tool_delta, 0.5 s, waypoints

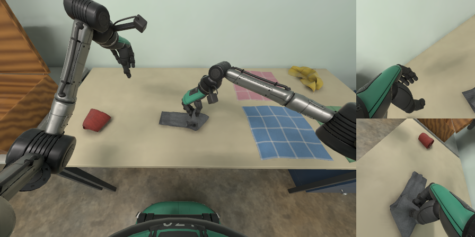R 67 450 370, 19 98 -5, -96 20 20, 5, tips 14 32 125, 21 51 126, 3 52 126, -13 48 122, -28 79 110. L -181 279 449, -1 100 0, 6 0 -100, 51, tips 15 -14 124, 21 -79 125, 4 -80 125, -12 -80 121, -27 -82 109. Base. Head 0 45. Camera 1284, 0 79 61, 100 0 0

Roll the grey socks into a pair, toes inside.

R499487496527501501495t507549472i497473485m502484491r500499500l500501500 L500500500t500500500i500500500m500499500l500500500 B500500500
